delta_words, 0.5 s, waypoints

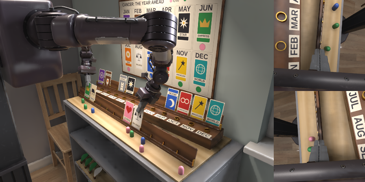R 2 425 861, -45 88 17, 74 26 62, 0. L -334 424 1260, 10 88 -47, -74 -26 -63, 0. Base. Camera 1428, -1 36 93, 100 2 0

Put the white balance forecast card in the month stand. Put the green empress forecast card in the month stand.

R right 37 up 125 away 37 tipaway 1 L right 38 up 126 away 30 tipaway 0 B500500500
